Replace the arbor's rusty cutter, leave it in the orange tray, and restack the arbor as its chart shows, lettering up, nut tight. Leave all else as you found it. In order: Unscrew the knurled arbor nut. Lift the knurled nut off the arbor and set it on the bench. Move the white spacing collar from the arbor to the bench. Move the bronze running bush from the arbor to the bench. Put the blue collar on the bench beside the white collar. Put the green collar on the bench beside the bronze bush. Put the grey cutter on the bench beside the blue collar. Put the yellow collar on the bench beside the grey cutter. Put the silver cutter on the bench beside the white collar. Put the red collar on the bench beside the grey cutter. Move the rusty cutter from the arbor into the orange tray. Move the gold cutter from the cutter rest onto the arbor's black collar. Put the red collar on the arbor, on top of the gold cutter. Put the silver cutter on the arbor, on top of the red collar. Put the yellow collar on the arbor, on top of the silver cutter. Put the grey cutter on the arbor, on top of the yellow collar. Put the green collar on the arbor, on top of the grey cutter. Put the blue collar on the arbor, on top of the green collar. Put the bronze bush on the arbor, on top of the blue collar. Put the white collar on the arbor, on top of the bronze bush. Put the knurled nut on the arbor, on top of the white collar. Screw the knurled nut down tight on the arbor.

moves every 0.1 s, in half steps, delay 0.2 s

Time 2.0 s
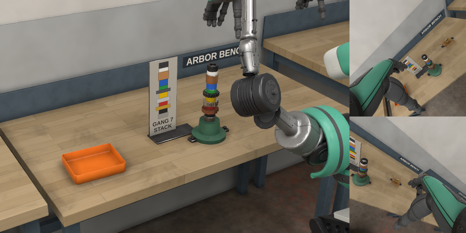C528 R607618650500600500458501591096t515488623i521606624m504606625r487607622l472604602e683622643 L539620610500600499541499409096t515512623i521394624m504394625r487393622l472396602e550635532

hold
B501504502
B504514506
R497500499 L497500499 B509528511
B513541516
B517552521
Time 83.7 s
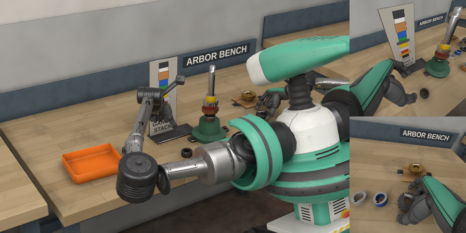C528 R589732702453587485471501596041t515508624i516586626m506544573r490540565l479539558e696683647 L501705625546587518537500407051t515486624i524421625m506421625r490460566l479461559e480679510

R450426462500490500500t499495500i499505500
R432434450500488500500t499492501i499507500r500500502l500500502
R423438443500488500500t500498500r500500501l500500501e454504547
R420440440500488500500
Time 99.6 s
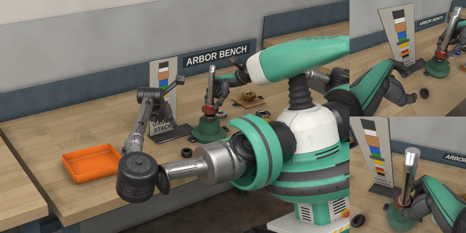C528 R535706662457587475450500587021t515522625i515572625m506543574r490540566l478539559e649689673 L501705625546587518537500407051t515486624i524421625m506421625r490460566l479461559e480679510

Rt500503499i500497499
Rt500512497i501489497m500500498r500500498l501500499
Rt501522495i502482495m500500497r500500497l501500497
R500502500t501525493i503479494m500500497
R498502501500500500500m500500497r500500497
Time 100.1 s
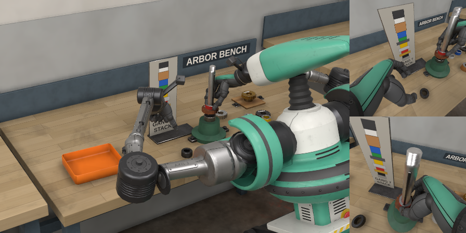C528 R535706663457587475450500587019t516522624i515569625m506543573r490540565l479539559e649689673 L501705625546587518537500407051t515486624i524421625m506421625r490460566l479461559e480679510

Rm500500497r500500497l501501497
R500496500m500500497
R500484500m500500497r500500497
R500460500t501520495i502481495m500500497r500500497l500500498
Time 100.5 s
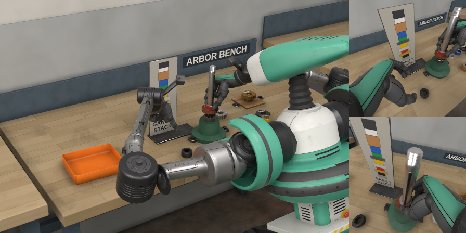C528 R535706662457587475450500587017t516524624i516569625m506543569r490540561l479540555e648689673 L501705625546587518537500407051t515486624i524421625m506421625r490460566l479461559e480679510

R500430500t502517496i502484496m500500497l500500498
R500410500t502519495i502482495m500500497r500501497l500500498
R500402500t503522494i503479493m500500497l500501498
R500400500t502521494i502481494m500501498
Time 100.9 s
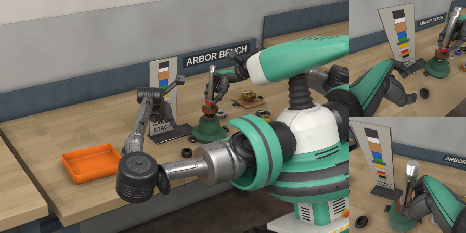C528 R535697662457587475450500587018t515524624i515569625m506544566r490540558l479540553e646684674 L501705625546587518537500407051t515486624i524421625m506421625r490460566l479461559e480679510

R502400499t502517496i502484496r499501499
R502400499t502520495i502482495m500501499l500501499
R502400499t503522494i503480494r499502499
R506408504t503523493i503478493l500501500
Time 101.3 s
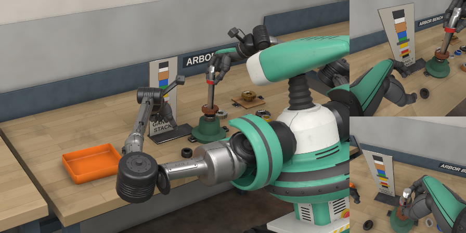C528 R535677663457587475450500587018t515524624i515569625m506544563r490541556l479541551e641675674 L501705625546587518537500407051t515486624i524421625m506421625r490460566l479461559e480679510

R520424511500504500500
R538452526500508500500
R564486541501512502500
R579518552501514502500
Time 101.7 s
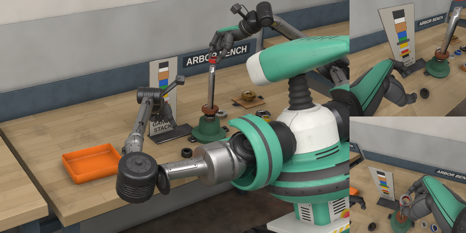C528 R537660664457587476451500587018t516524624i514569625m506545563r490543556l478542551e639668673 L501705625547587518537500407051t515486624i524421625m506421625r490460566l479461559e480679510

R586544558500514500500e592532493
R581562556499514498500e598538486
R574574550499510498500t501520495i504480494e595540479
R569580548500508500500t500517496i503483495
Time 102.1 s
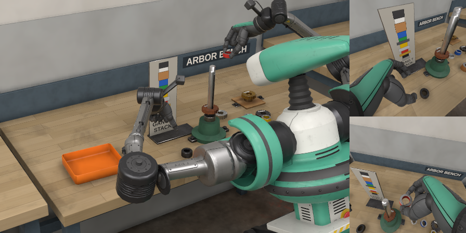C528 R553665675454587480460500592018t516524624i514569625m506545563r490543556l478542551e657674672 L501705625547587518537500407051t515486624i524421625m506421625r490460566l479461559e480679510

R569582548500508500500t500515497i502485496
R571584547500510500500t500510498i501490498
R571582547500510500500t501513497i501489497
R568582546500508500500t502512498i502490498
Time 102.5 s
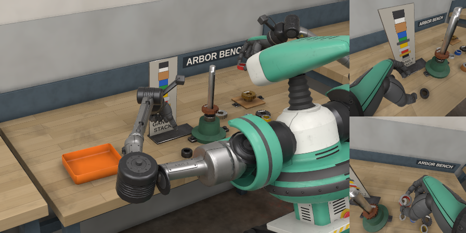C528 R567681685453587483466500594019t515523624i515569625m506545563r490543556l478542551e676682665 L501705625547587518537500407051t515486624i524421625m506421625r490460566l479461559e480679510

R568582546499508498500t501511498i501490498
R568582546499508498500t502513497i502488497
R569582548500510500500t502515496i502485496
R571582547500510500500t501517495i502483495
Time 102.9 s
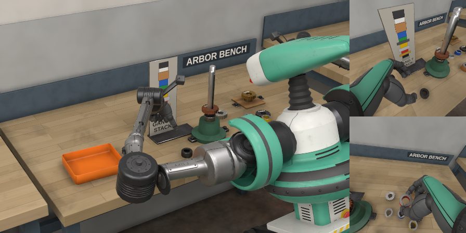C528 R580698694452587486471500596019t515523624i515570625m506545563r490543556l478542551e691683653 L501705625547587518537500407051t515486624i524421625m506421625r490460566l479461559e480679510

R571582547500508500500t501519495i502481495
R568582546500508500500t502522494i503479493
R563582544500508500500t502523494i503478493
R553576535502508499500i504478493
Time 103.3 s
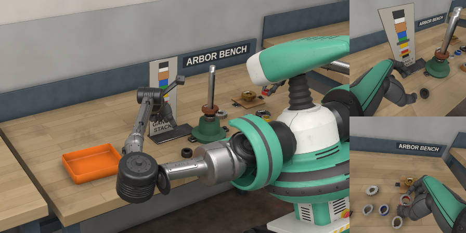C528 R594715704451587488477500597018t515524624i515569625m506545563r490543556l478542551e699680644 L501705625547587518537500407051t515486624i524421625m506421625r490460566l479461559e480679510

R535568523
R517558510
R506544504
R500528500t501513497i501488497
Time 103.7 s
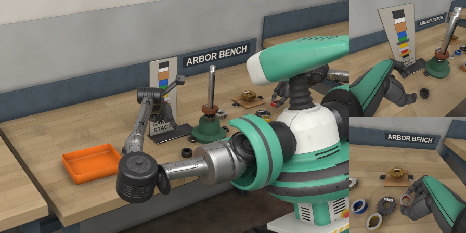C528 R603730711451587491481500598018t515524624i516569625m506545563r490543556l478542551e701679641 L501705625546587518537500407051t515486624i524421625m506421625r490460566l479461559e480679510

R500512500t500501500i500499500
R500504500t500499500i500501500
Rt500498500i500501500
Rt499497500i500501500
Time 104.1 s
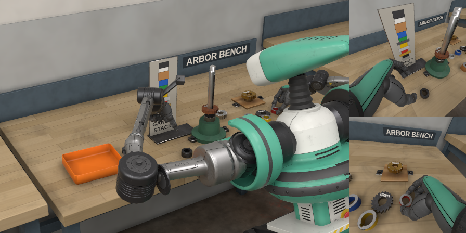C528 R604735711451587491481500598019t516524624i516571626m506545563r490543556l478542551e701679641 L501705625546587518537500407051t515486624i524421625m506421625r490460566l479461559e480679510

Rt499496500i500501500
Rt499490500i500507500m500499504r500499502l500499501
Rt499488500i499509499m500499506r500498506l501498505
Rt498487501i499506500m500500507r500499505l500499503
Rt498490500m500500506r500499503l501498506
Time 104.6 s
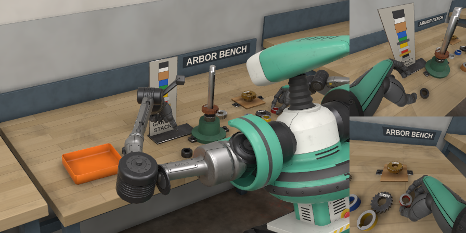C528 R604735711451587491481500598027t516518624i516578625m506544566r490542558l478541552e700679642 L501705625546587518537500407051t515486624i524421625m506421625r490460566l479461559e480679510

R499500498t498492500i500499500m500500505r500500502 Lt500502500i500497500m500497500
R499492498t497494500i500499500m500500504r500500502 L507498508499498503500t500508500i500492500m500492500
R499476498t497496500r500500502l500500502 L516498517499496503500t500510500i500490500m500489500
R497450503t499501500r500500502l500500502 L529496536497492503500i500492500m500492500
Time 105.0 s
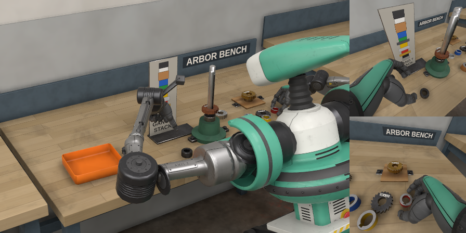C528 R604735711451587491481500598037t515509624i515579625m506544573r490541562l479539558e701679642 L501705626546587518537500407056t515488624i524418625m507418625r490460566l479461559e480679510

R492432507t501501500i500504500r500500502 L542496552498486505500
R474434521500498500500t501496500i500510500r500500502 L556494570497482508500
R453450538498496501500t501494500i500510500 L564496580497480508500
R433466557498494501500i500507500r500499501 L566496583496480506500e493436617
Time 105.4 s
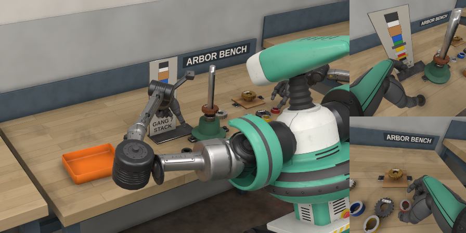C528 R602723713451587491481499598040t515508624i515583625m506544574r490541565l478539560e700680643 L509705635541589520545500411071t515496624i524410625m507410625r490460566l479461559e476672522

R420478569500492500500e424540580 L564498580496480506500e504438617
R419490567502492499500 L561500570499484507500e513448607
R429504559502494499500 L555508557500488504500e517462590
R451516544 L542510539501492502500
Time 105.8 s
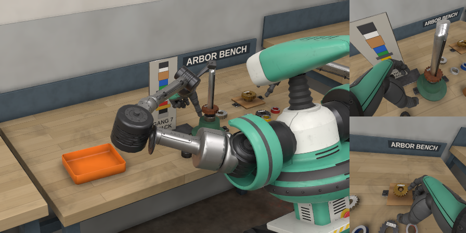C528 R587719725452587488476500597049t515503624i515590625m506544574r490540566l478539560e686687658 L522705651534591522556499417071t515496624i524410625m507410625r490460566l479461559e476661545

R470520527 L527510524
R487516512 L515508509
hold
hold
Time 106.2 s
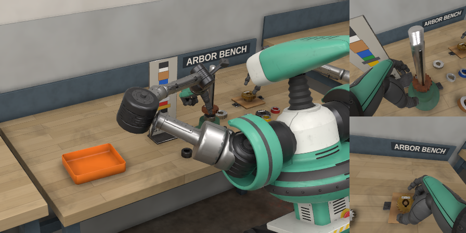C528 R579722731452587487475500597049t515503624i515590625m506544574r490540566l478539560e677691663 L528707658532592523559500419071t515496624i524410625m507410625r490460566l479461559e479657555

hold
hold
L509504505
L518510512t500495500i500503500m500503500
L527516519t500493500i500505500m500505500
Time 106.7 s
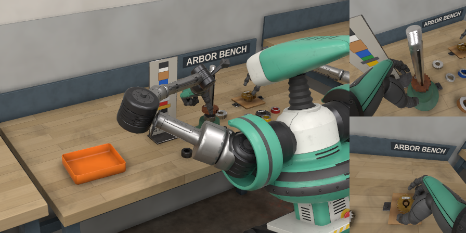C528 R579722731452587488475500597049t515503624i515590625m506544574r490540566l478539560e678691663 L528707658532592524559500419071t515496624i524410625m507410625r490460566l479461559e479657555

L530518520t500493500
L524514516t500494500i500505500m500505500
L515510509t500495500i500505500m500505500
L506504504t500501500i500505500m500505500
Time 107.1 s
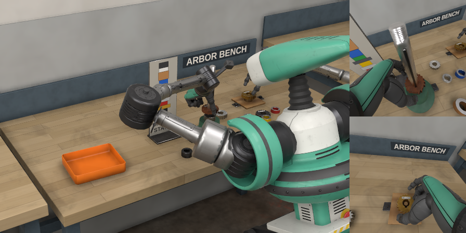C528 R579722731452587488475500597049t515503624i515590625m506544574r490540566l478539560e678691663 L533710661532592523558500419061t515490624i524415625m507414625r490460566l479461559e480657562

Li500505500m500505500
L501500502i500505500m500505500
Li500501500m500505500
Lt501484499i500506499m500505499r500500499l500500499
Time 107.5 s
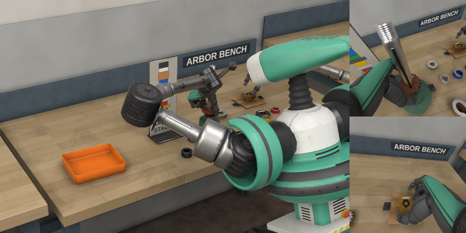C528 R579722731452587488475500597049t515503624i515590625m506544574r490540566l478539560e678691663 L534711662532592524559500419056t515491624i524420625m506420625r490460566l479461559e481658563

Lt502468495i499512498m500512497r500500497l500500497
Lt503457489i498519496m499518494l501500497
Lr500500497
Lt503458489i498521496m499521494r500500497l501499498
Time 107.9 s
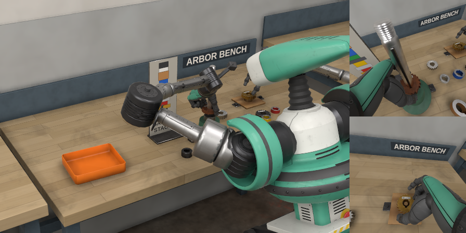C528 R579722731452587488475500597049t515503624i515590625m506544574r490540566l478539560e678691663 L534711662532592524559500419052t515488624i524421625m506421625r490460563l479461557e481658563

Ll500500498
L500496500t504459488r500500497l500500498
L500486500r500500497l500500498
L500470500e504484494
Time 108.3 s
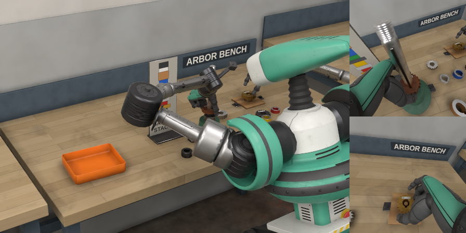C528 R579722731452587488475500597049t515503624i515590625m506544574r490540566l478539560e678691663 L534711662532592523558500419051t515488624i524422625m505422625r490460560l479461555e481658563

L500444500r500499497l500499498e506474489
L501424497e508472488
L501414497e507472486
L499406496r499499499l500499499e511472491
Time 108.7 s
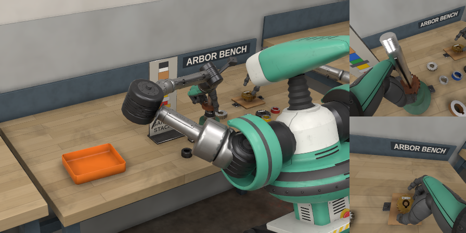C528 R579722732452587488475500597049t515503624i515590625m506544574r490540566l478539560e678691663 L535704662532592523558500419051t513488624i523422625m505421626r491459557l479460552e482654562

L499408496e511472491
L499412496e510476494
L499416496i498521495r500498499e514474497
L499416496
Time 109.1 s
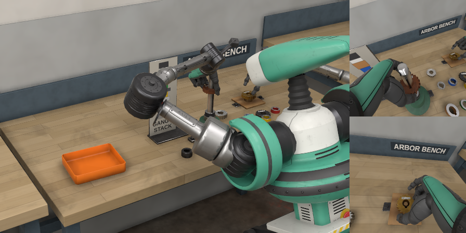C528 R579722732452587487475500597049t515503624i515590625m506544574r490540566l478539560e678691663 L534688662532592523559500419051t513488624i523422626m505421626r490458556l478459551e484649561

R501498497 L500418496
L500418496
L500418496
L498418494
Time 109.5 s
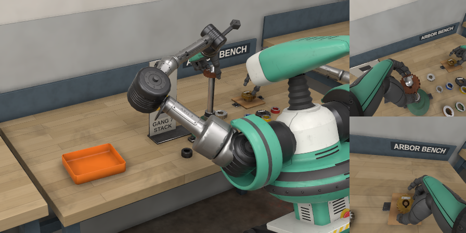C528 R579722732452587487475500597049t515503624i515590625m506544574r490540566l478539560e678691663 L534673662532592523558500419051t514488624i523422625m505421626r490457556l478459551e486645560

L491424482e503496501
L481446469e493504488
L462484448e477518458
L445508432e467528429
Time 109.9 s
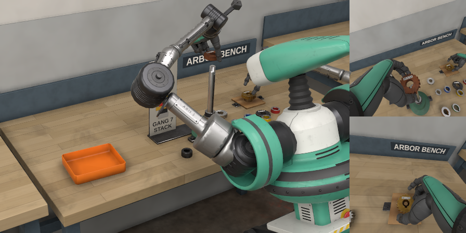C528 R579722731452587488475500597049t515503624i515590625m506544574r490540566l478539560e678690663 L533658659532592524559500419051t514488624i523422625m505421626r490457556l478459551e487643560

L431530420498502501500e461544414
L426538422497502503500
L423550427497502503500
L422556434497504503500
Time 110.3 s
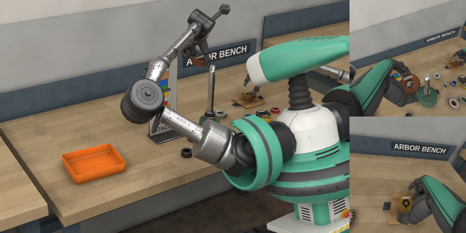C528 R579722731452587488475500597049t515503624i515590625m506544574r490540566l478539560e678691663 L520663645532592523558500419051t514488624i523422625m505421626r490457556l478459551e480651544

L421560437497504503500
L420558440495504504500
L419558442497504503500
L416560447498504505500
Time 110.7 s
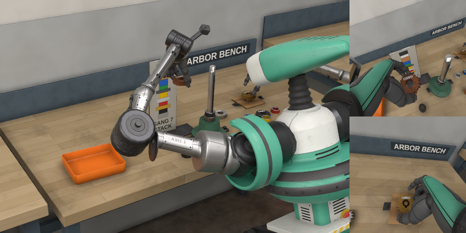C528 R579722731452587487475500597049t515503624i515590625m506544574r490540566l478539560e678691663 L504675632530593521556500417051t514488624i523422625m505421626r490457556l478459551e477665527

L414562453498504505500
L413562460495504504500
L409562466495504504500
L408562470498504505500
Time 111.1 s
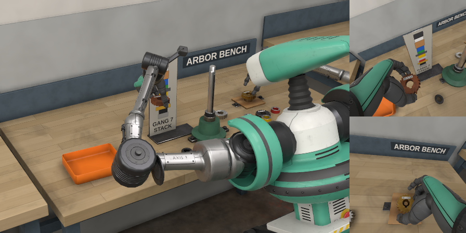C528 R579722731452587488475500597049t515503624i515590625m506544574r490540566l478539560e678691663 L487687622528594518553500416051t514488624i523422625m505421626r490457556l478459551e479675514

L406562471498504505500
L407562473498504505500
L406564475498504505500
L408562475498504505500
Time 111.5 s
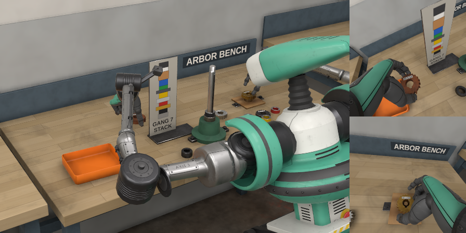C528 R579722731452587488475500597049t515503624i515590625m506544574r490540566l478539560e678691663 L468701616526595515551500414051t514488624i523422625m505421626r490457556l478459551e481680507

L412558475
L420552478498502505500
L442538485
L463524489499502503500
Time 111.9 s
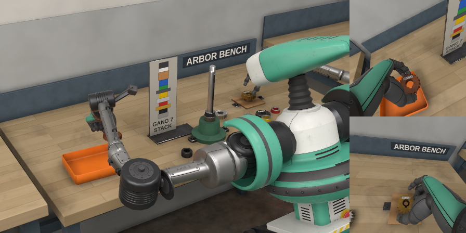C528 R579722731452587488475500597049t515503624i515590625m506544574r490540566l478539560e678691663 L450713611524596513549500413051t514488624i523422625m505421626r490457556l478459551e482681506

L483508494
hold
hold
hold
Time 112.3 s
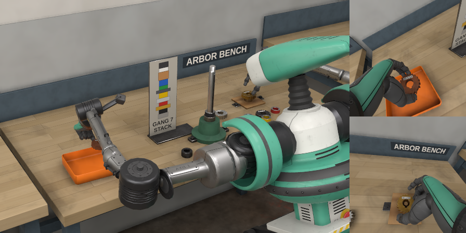C528 R579722731452587488475500597049t515503624i515590625m506544574r490540566l478539560e678691663 L445717610523596513548500412051t514488624i523422625m505421626r490457556l478459551e482681507

L502498499
R500500500 L502500499t504461489i498520496m501520493
R501508502 L503508501t504465491i498518496m501518494
R501518504t500504500i500498500 L503520501t504468493i498517497m501516495
R503528503t500506500i500495500 L503538501500502500500t503469494i498515498m500515496
R501532504t500506500 L501552502t503471494m500514496
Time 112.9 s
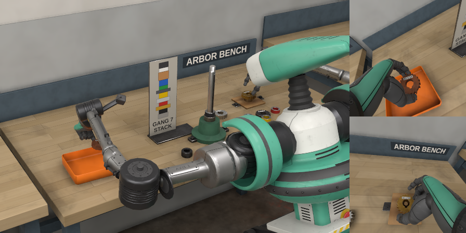C528 R579723732452587488475500597049t515503624i515590625m506544574r490540566l478539560e677691663 L445718610523596513548500412052t514488624i523422625m507422625r490457556l478459551e482682507

R503528501t500505500i500495500 L503558501i499514497
R500520500t500505500i500495500 L503556501t502472495i499514498m500513497
Ri500495500 L502542499t502473495
Rt500504500i500495500 L500530500t501480497i499510498m500510497
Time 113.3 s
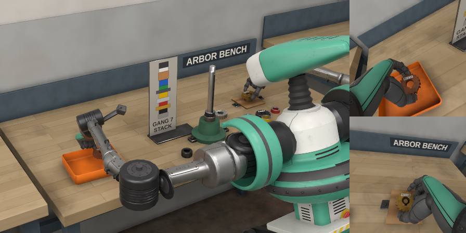C528 R580729732452587487475500597039t515510624i515584625m506544574r490540566l478539560e678692663 L446729610524596512547500412052t515488624i523422625m507421625r490457556l478459551e482682506

L500514500t500493499i499503499m500504499
Rt500512499i501487499m500500498r500500498l501500498 L500506500t500501500i500499500m500499500
Rt501521497i502479497m500500497r500500497 Li500498500
Rt501523497i502477496l501500497 Lt500501500i500498500m500497500
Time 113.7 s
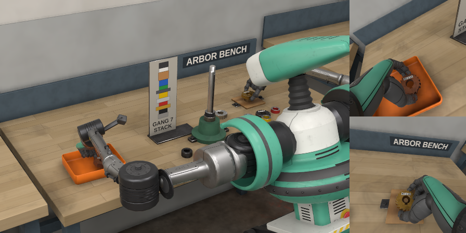C528 R580730732452587488475500597037t515511624i515582625m506544574r490540566l478539560e678693663 L446734610523596513547500412054t515490624i524421625m507422625r490457556l478459551e482683506

R500500500t502524496i503476495m500500497r500500497l501500497 Lt500501500i500497500m500496501
Rt502524496m500500497r500500497 Lt500504500i500494500m500493501r500501501l500501501
Rm500500497l501500498 Lt500507500i500492500m500488501r500501502l501502503
Rm500500497r500500497l500500498 Lt500504500i500494500m499487500r500502506l500502505
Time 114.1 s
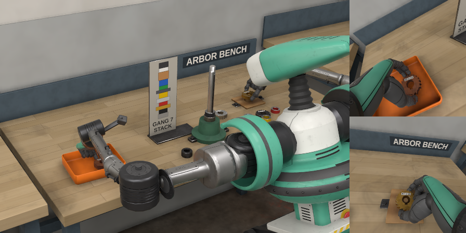C528 R580730732452587488475500597034t515513624i515580625m506544570r490540562l479539556e678693663 L446734610523596513547501412058t515492624i524418625m507420625r490457556l478459551e482683506

Lt500501500i500497500m499488500r500501504
Ri501476496m500500497r500501497l500500498 L500496500t500498500m499492500r500502506
L500482500r500501505l501500502
Rm500500497r500501498l500501498 L503460501m500499500
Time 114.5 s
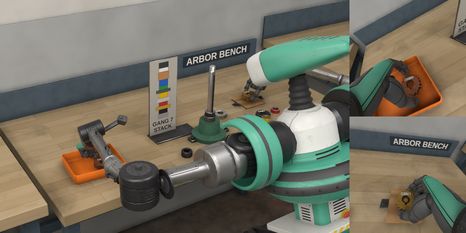C528 R580730732452587487475500597034t515513624i516580625m506544567r490540559l479539554e678693663 L446734610523596513547501412072t515496624i524412625m506409625r490459561l478461556e482683506

L509434501m500505500l501500502
R500492500 L528428506501502497500m500506500r500500501l500500502
R502480499m500501499r500501499l500501499 L553436513501504493500m500505500
R499456498 L580454522504506490500
